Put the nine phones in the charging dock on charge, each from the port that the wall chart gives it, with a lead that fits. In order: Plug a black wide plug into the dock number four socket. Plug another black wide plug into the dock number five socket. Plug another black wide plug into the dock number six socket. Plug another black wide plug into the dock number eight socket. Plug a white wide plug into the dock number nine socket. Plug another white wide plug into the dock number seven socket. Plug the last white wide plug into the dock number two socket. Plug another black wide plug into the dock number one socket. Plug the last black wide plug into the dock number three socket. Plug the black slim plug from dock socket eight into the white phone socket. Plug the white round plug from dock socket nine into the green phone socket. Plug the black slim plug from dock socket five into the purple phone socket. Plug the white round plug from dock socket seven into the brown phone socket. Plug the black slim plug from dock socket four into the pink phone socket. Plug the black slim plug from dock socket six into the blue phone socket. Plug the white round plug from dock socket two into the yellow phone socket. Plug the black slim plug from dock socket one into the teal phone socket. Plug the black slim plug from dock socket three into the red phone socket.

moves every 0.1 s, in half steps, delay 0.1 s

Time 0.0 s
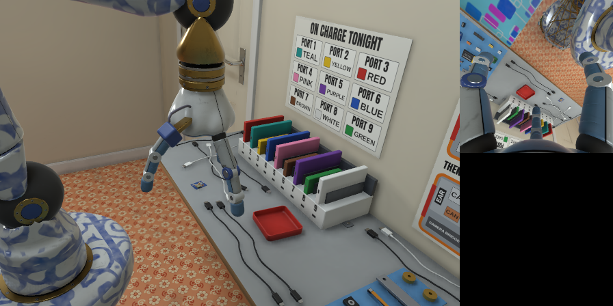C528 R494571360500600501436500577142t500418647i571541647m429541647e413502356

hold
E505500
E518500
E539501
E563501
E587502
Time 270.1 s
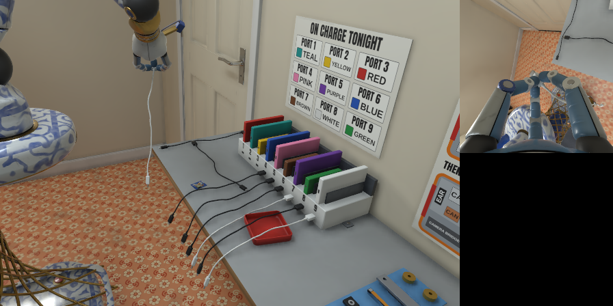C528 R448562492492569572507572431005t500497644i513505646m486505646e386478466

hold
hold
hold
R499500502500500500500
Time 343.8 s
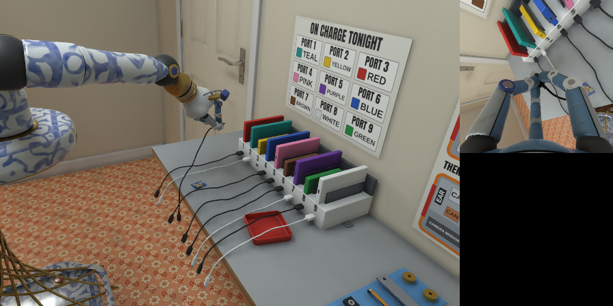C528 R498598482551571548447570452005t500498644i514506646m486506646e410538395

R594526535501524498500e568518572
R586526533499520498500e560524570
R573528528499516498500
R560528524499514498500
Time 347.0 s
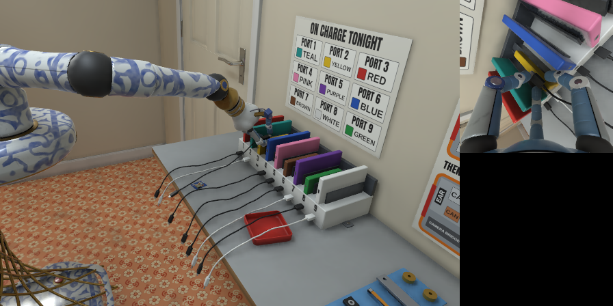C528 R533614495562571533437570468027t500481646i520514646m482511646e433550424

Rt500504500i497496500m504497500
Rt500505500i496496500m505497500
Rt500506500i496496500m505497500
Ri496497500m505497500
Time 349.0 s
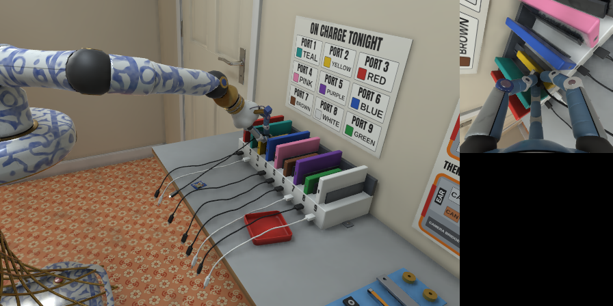C528 R532611495562571533437570468009t500493645i515508647m488506647e433548423

R449502474
R442510470501500498500i487496494m514497493
R449540474502500494500t500504498i486496493m515497492e472528449
R463570482504500491500i484495492m517496491
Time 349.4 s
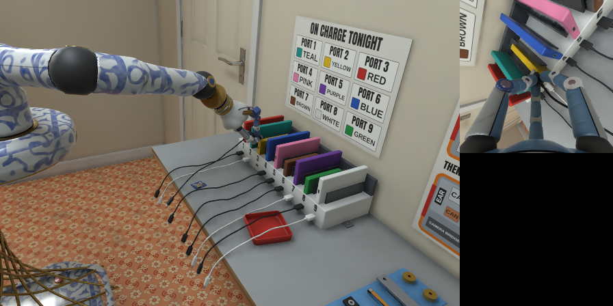C528 R523612490563570533437571468009t500493645i515508647m488506647e428546414

R479584492507500487500t500505498
R492582498507498487500t500503499i486496494m514498494
R501570502507498489500t500503498i486496493m515498493
R505558503504500493500t500504497i484495492m516497492
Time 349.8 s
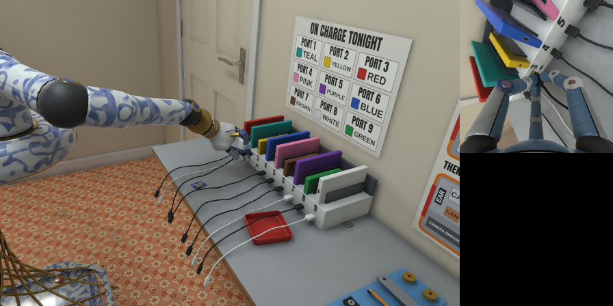C528 R518627487568563536443577471008t500494645i515508647m488506647e424562408

R511544505t500504498
R514536508t500502499i486497493m515498493
R511520505t500499500i488498494m513498494
R504506501
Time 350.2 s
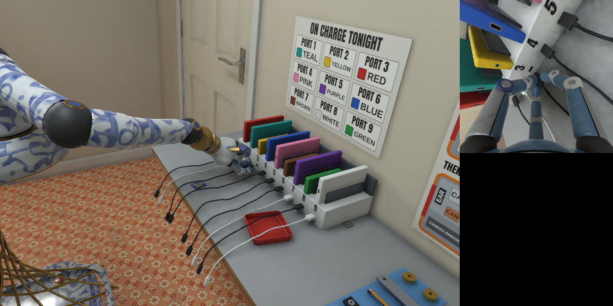C528 R521637488570561537446579473008t500494645i515508647m488506647e424572410

Ri487497494
Ri486497494m514498493
hold
Rm513498494
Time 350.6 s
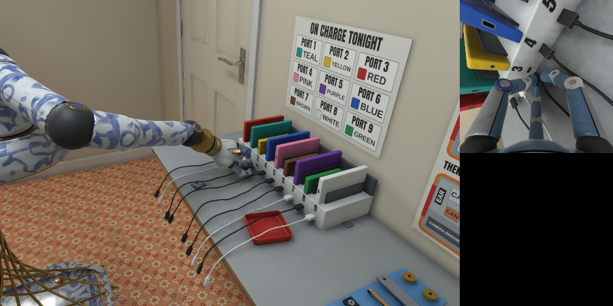C528 R521638489570561537446580473009t500493645i515508646m488506647e424573410

hold
hold
hold
hold
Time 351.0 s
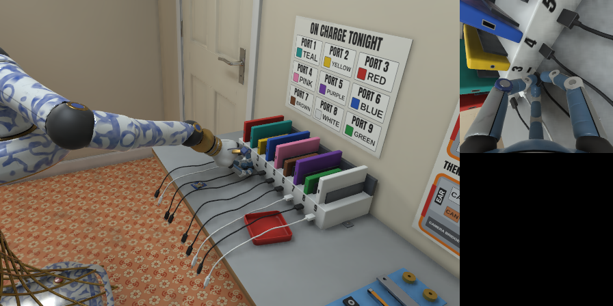C528 R521638489570561537446580473009t500493645i515508646m488506647e424573410

R501498502499500498500t500501500i484496493m515497493
R503494503t500502500i483496492m516497492
R503492503499498498500
R504494501498498499500t500501500
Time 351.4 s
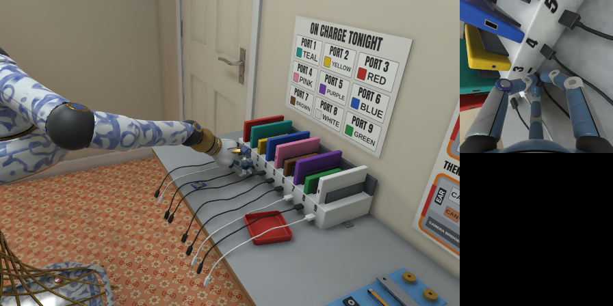C528 R521638489571560537447580472008t500493645i515508646m488506647e424573411

R504496501
R503498503498500499500
hold
R501500502
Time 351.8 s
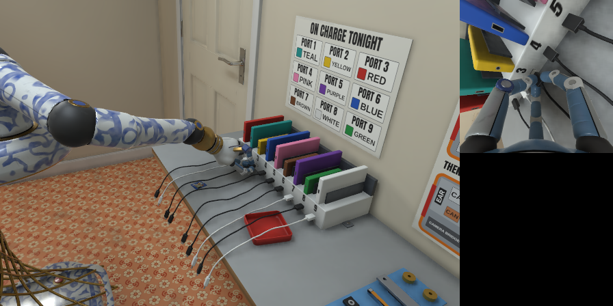C528 R522637489571560537447580471008t500493645i515508646m488506647e425572411

hold
R501502502
hold
hold
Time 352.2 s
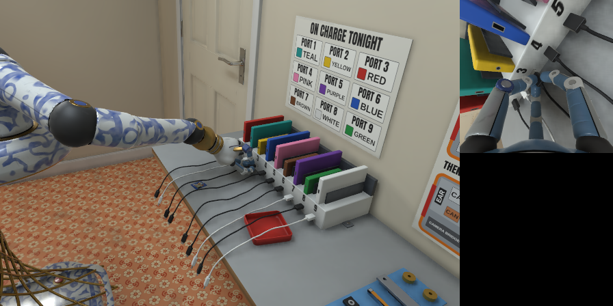C528 R522637490571560537447580471008t500493645i515508646m488506647e425572412

R500500500t500504498i490495496m511495495
R500502500t500505497i488494495m512494494
Ri488494494
R502500501m513495493
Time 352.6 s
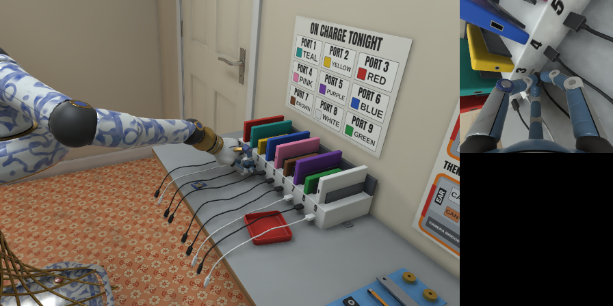C528 R522637490571560537447580471008t500494645i515508647m488505647e425572412

R503498503
R503498503
R506498502i487494494m514495493
R506498502t500506497i485493493m516495492
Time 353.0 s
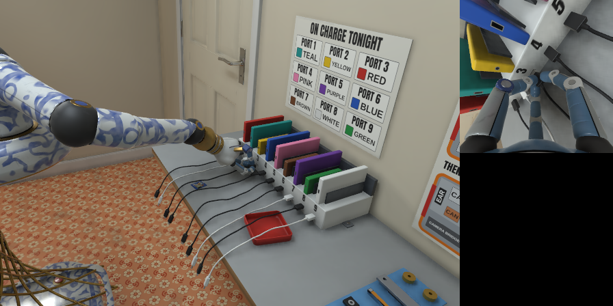C528 R523637490571560537447580471008t500494645i515507646m488505647e425572412

Ri484493492m517494491
Rt500507496i483492491m518493490
hold
hold
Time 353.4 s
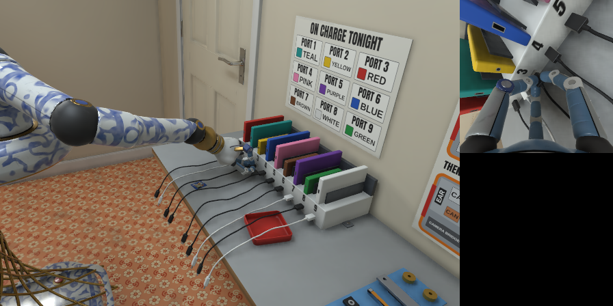C528 R523637490571560537447580471007t500495644i515508646m488505647e426572412

Rt500511493i476488485m524489484
R504500501t500514491i472486481m528487480
R505500503
R507500504m529488480
R509500504
R509500504t500512493i472486481
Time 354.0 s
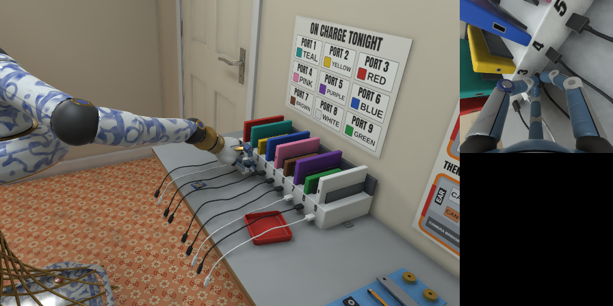C528 R523637490571560537447580471005t500497643i514507646m489505646e426572413

R511500505m529487479
R511500505
R513500505t500511493i472487481m528488480
R513502507
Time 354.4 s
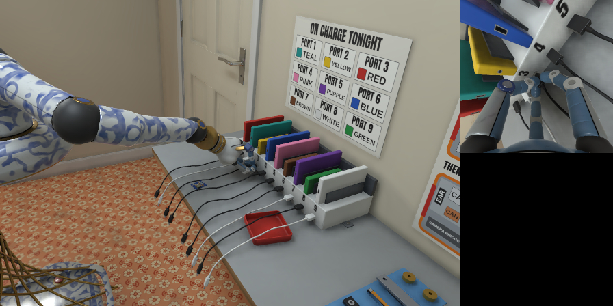C528 R524637490571561536447580471005t500498643i514508646m489506646e426571413

R513502507
R514502508t500508495m529488480
R516502508
Rt500511493i474485482m527486481
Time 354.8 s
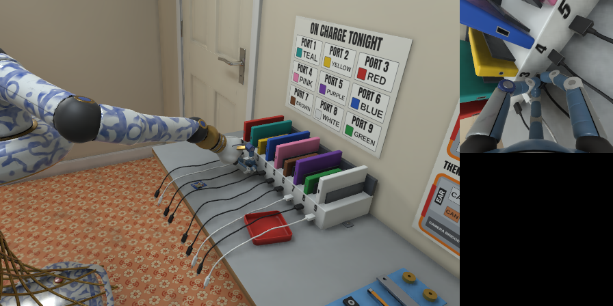C528 R525637491571561536447580471003t500500642i514508646m489506646e427571414

R511502505
hold
Rt500510493
hold
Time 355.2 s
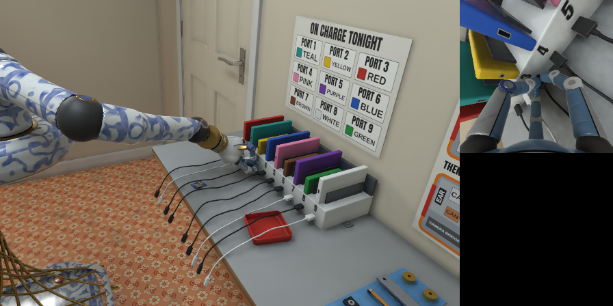C528 R526637491571561536447580471003t500500642i514508646m489505646e427571415

Rt500513491i469483477m531484476
R505502503t500517486i464480469m536481468
R503502503t500514490i470484478m530485477
Rt500505497i489494495m511495494
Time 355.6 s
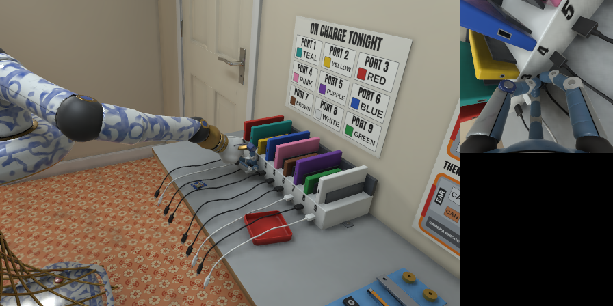C528 R526637491571560536447580471003t500501641i514507646m489504646e427571415

Rt500499500i500501500m500501500
Rt500498500i501501500m499501500
Rt500497500i501501500m499501500
Rt500497501i501501500m499502500
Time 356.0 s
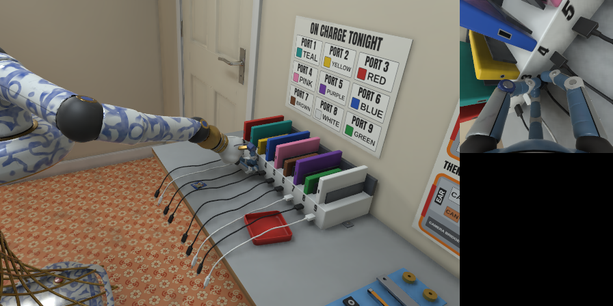C528 R526637492571560537447580471006t500500641i516508647m487505647e427571415

Rt500497501i501501500m499502500
hold
Rt500499500
R496498499m500499500
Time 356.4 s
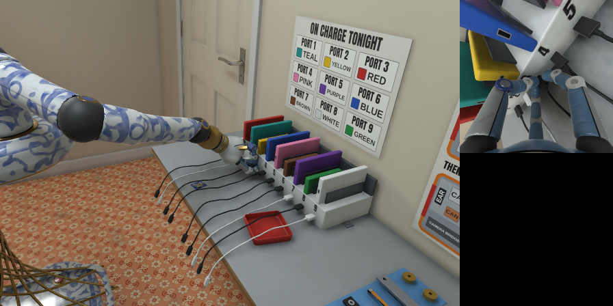C528 R526637492571560537447580471010t500496642i517509647m486507647e428571415

R495494497
R491488496
R487484493t500499500i501501499m499501499
R484480492
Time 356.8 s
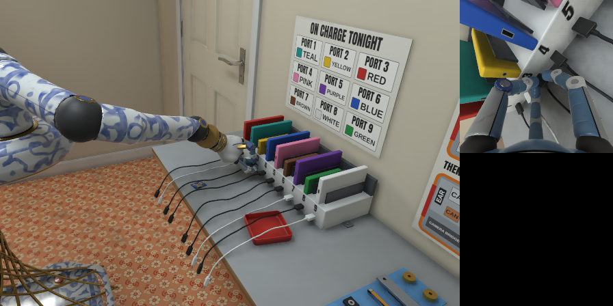C528 R525635491571560537447580471010t500496642i518509647m486506647e427571414

R482480491t500495501m499501500e489496480
R484482492t500491503i499500501m500501501
R486486492t500490504i498499501m500501501
Rt500492503i497498500m500501500
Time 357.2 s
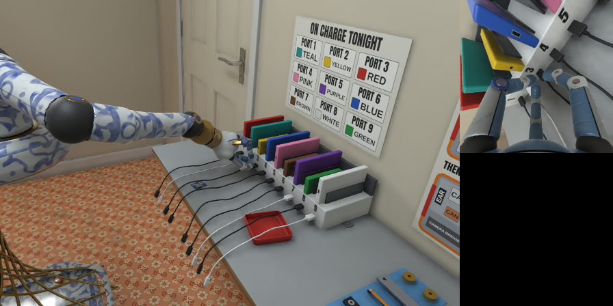C528 R521632489571560536447580471017t500489644i518510646m485508646e425569410

Rm500501500
R499500502
Rt500499501i499500500
hold
hold
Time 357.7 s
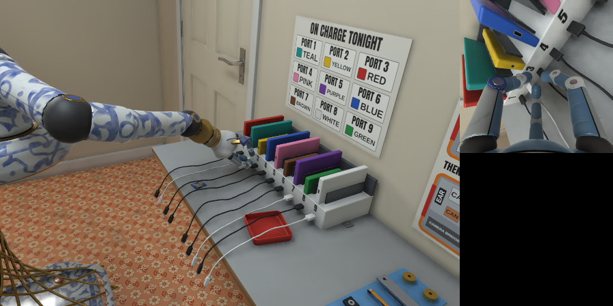C528 R520631489571560537447580471019t500483647i515509646m485509646e424568409

hold
R491484496
R480466489
R473450487
R474442487
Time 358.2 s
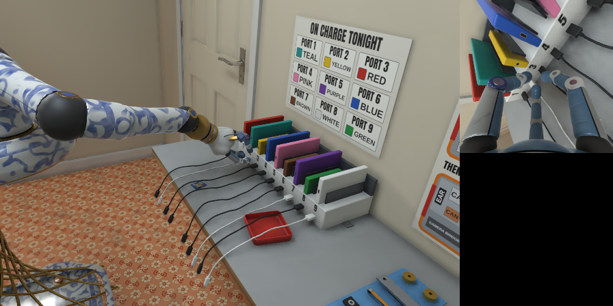C528 R518626487571560536447580471019t500483647i515509646m485509646e423566407

R484444492
R495454497
R500472500
hold
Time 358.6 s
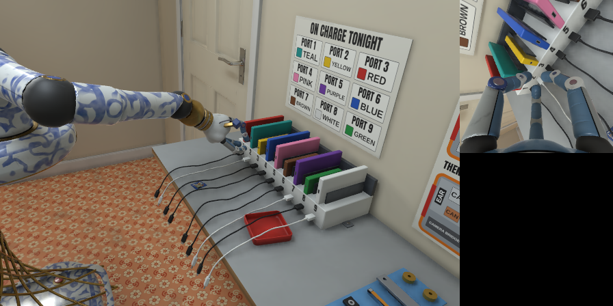C528 R515616486571560536447580471019t500483647i515509646m485509646e420557403

hold
hold
B500498500
B500491500
B500482500
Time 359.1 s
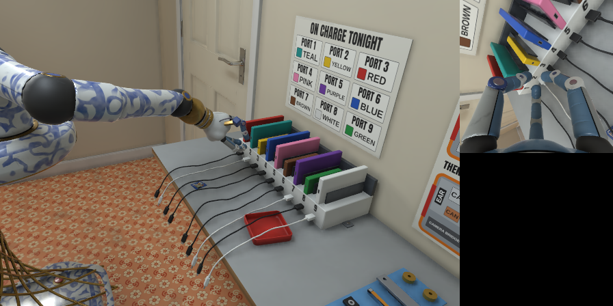C528 R515615486571560537447580470019t500483647i515509646m485509646e421556403

B500472500
B500464500
B500458501
B500453501
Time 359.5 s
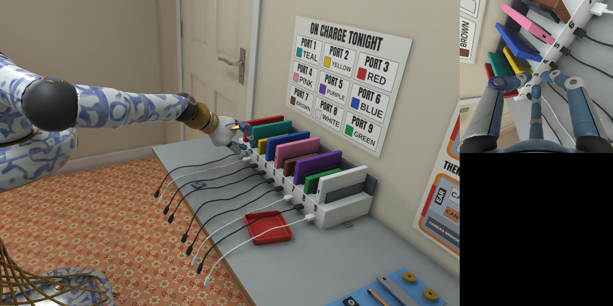C528 R520615476571560537447580470019t500483647i515509646m485509646e426556393

B500450500
B500448500
B500449500
B500452501
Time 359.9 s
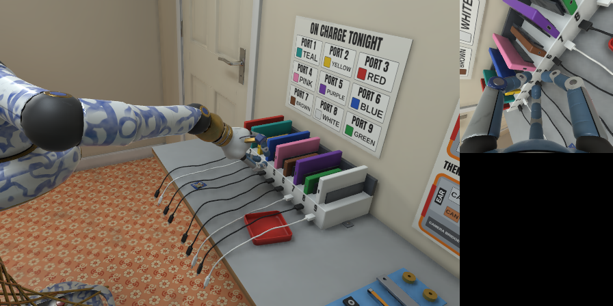C528 R529615458571560537447580470019t500483647i515509646m485509646e435556375

B500457500
B500463500
B501471500
B501481500
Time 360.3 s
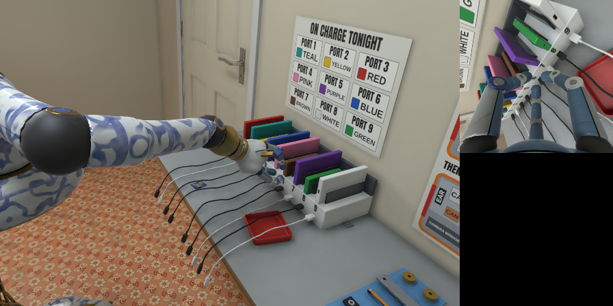C528 R538615442571560537447580470019t500483647i515509646m485509646e444556359

B500491500
hold
hold
hold
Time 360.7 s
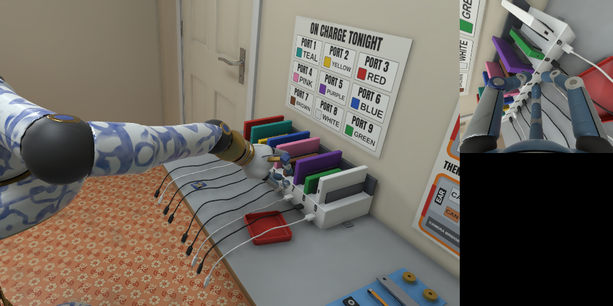C528 R540615437571560537447580470019t500483647i515509646m485509646e446556354

Rt500498500i501501500m499501500
Rt500495500i504502500m496502500
hold
hold
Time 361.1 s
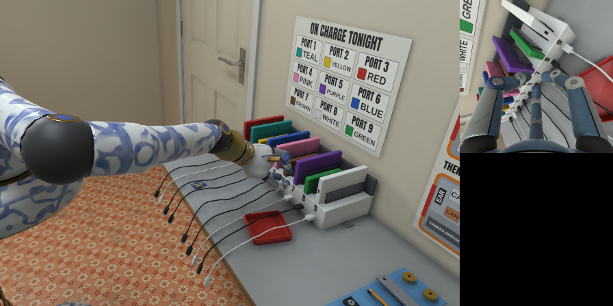C528 R540615437571560537447580470022t500481647i516509646m484509646e446556354

Rm499501500
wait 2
R500498500498498499500
R498496501491492494500
R495492505477476484500
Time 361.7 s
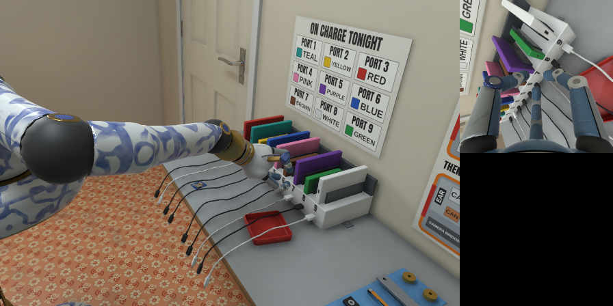C528 R540615437571560537448580470028t500478647i519511646m481511646e446555354

R486486507458456472500
R476484506438438461500
R462488502422420452500e490418506
R447494496411404447500e486406513
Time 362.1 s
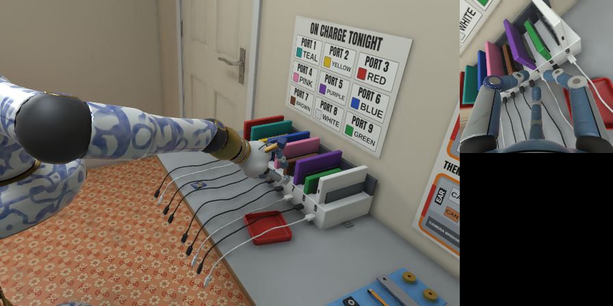C528 R537613439571557541477573436028t500478647i519511646m481511646e446546355

R430506482400392449500e480390522
R411516460395384451500
R399524436395380458500
R391526413399382467500
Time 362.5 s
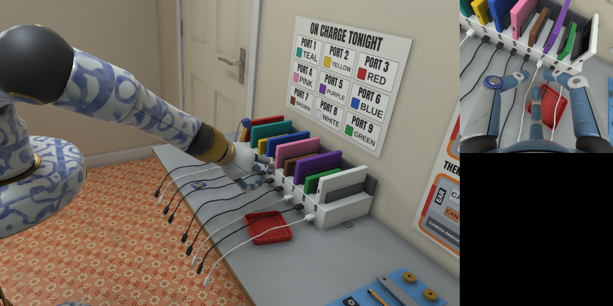C528 R523614435560563549557509418028t500478647i519511646m481511646e441525358

R389520396406388479500
R391512386418398489500e453402554
R403504391432412499500e457420553
R419496408447430505500e465438547
